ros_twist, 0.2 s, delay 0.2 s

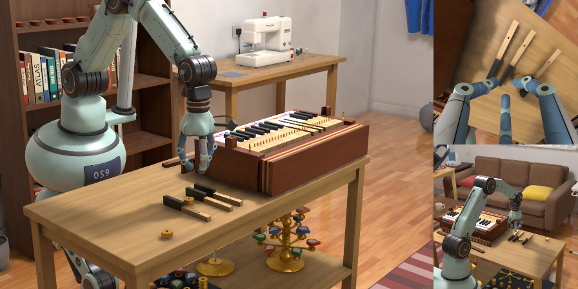R 525 -48 96, -1 0 -100, 0 -100 0, 29, tips 0 -23 147, 20 11 147, -19 11 147. Base. Camera 1543 -1056 602, -66 69 -30, 73 69 -1

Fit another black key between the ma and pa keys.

twist: {linear: {x: 0.000, y: -0.001, z: -0.039}, angular: {x: 0.00, y: 0.00, z: 0.00}}
gripper: {position: 0.029}
thumb: {thumb_x: 0.000, thumb_y: 0.000, thumb_z: 0.000}
index: {index_x: 0.000, index_y: 0.000, index_z: 0.000}
middle: {middle_x: 0.000, middle_y: 0.000, middle_z: 0.000}
cmd_vel: {linear: {x: 0.000, y: 0.000}, angular: {z: 0.00}}
